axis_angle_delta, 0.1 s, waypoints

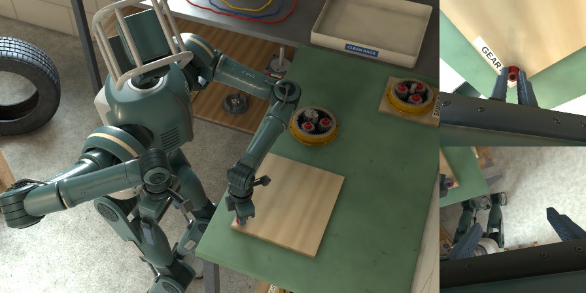R 260 -325 335, 0 0 -100, 0 -100 0, 110. L 348 -58 31, 0 0 -100, 69 -72 0, 17. Base. Camera 730 -944 1500, -29 58 -76, 90 43 -2

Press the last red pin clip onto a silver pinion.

right position: 0.0 0.0 0.0
left position: 0.1 0.6 2.8; rotation: -0.39 0.90 0.21 0.4; gripper: 0.9
base: 0.0 0.0 0.0
